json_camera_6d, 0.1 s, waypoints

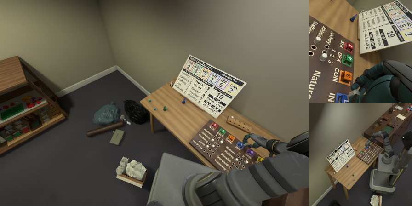R 506 224 635, 1 60 80, -22 -78 59, 6, tips 13 31 105, 21 50 106, 5 50 106. Base. Camera 1483, 0 -61 -80
{"arm": {"position": [0.506, 0.224, 0.635], "rotation": [-0.976, 0.178, -0.126, -0.218, -0.779, 0.587], "gripper": 0.006, "thumb": [0.013, 0.031, 0.105], "index": [0.021, 0.050, 0.106], "middle": [0.005, 0.050, 0.106]}, "base": [0.000, 0.000, 0.000]}

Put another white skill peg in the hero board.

{"arm": {"position": [0.467, 0.258, 0.610], "rotation": [-0.961, 0.220, -0.169, -0.277, -0.767, 0.578], "gripper": 0.000, "thumb": [0.013, 0.037, 0.103], "index": [0.019, 0.047, 0.105], "middle": [0.005, 0.048, 0.105]}, "base": [0.001, 0.000, 0.001]}
